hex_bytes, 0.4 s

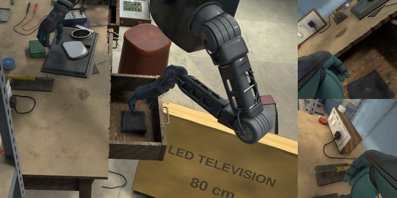R -261 1002 1274, 0 100 -1, -66 0 -75, 28, tips 15 25 124, 21 68 125, 4 68 126, -13 69 122. L 125 1150 1109, 0 100 0, 100 0 5, 55, tips 14 -12 124, 21 -82 126, 5 -82 125, -13 -83 122. Base. Camera 1870, 9 70 71, 99 -13 0

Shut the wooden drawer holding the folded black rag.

800800800800800800B468008008008008008008008008008008008007CA82D7B88008008006C3800800800800800800800800800800800800800800800
